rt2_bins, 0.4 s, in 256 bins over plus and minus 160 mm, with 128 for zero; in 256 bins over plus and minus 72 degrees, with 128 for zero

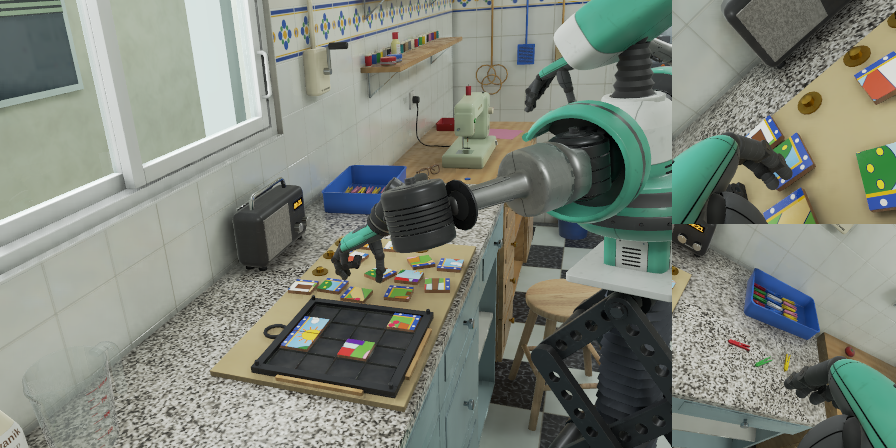R 296 -280 332, 0 -1 -100, 100 0 0, 96, tips 15 -12 123, 21 106 124, 4 106 125, -13 107 122, -28 104 102. L 463 267 58, 1 0 -100, -96 -30 0, 63, tips 15 -8 124, 24 -86 126, 6 -85 125, -10 -41 66, -21 -39 60. Base. Camera -341 1153 638, 66 -67 -36, -73 -68 -8

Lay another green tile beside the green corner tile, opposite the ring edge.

0 128 128 128 128 128 128 0 128 128 128 128 128 128 128 128 128 128 128 128 128 128 128 126 142 124 129 129 128 88 128 128 128 128 128 128 128 128 128 128 128 128 128 128 128 128 128 128
